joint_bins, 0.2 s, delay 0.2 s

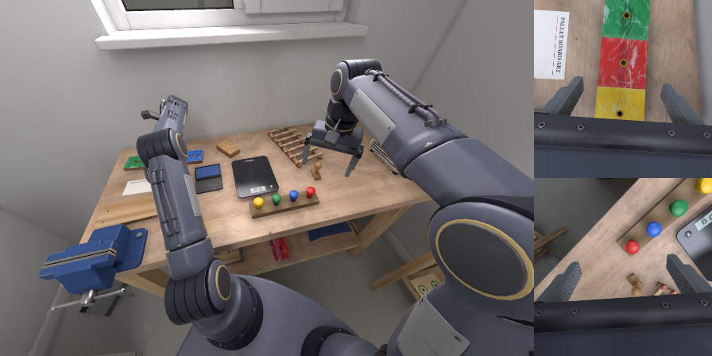R joints -54 36 -25 63 -2 94 32, 445 24 225, 0 0 -100, 0 100 0, 110. L joints 33 45 -10 39 -43 81 -92, 437 709 73, -30 48 -82, 85 53 0, 100. Torso joints 443. Base. Camera 46 33 576, 62 26 -74, 39 -92 0

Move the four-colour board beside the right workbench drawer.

128 128 128 128 128 128 128 255 129 131 127 135 128 120 134 232 128 128 128 128
